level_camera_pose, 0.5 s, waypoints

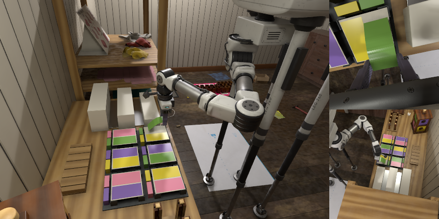R 16 566 770, 0 100 0, -19 0 98, 50. Base. Camera 659, 2 55 83, 100 -4 0
R504642442500600500481500598050 B500500500

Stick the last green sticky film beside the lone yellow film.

R504650443500600500481500598045
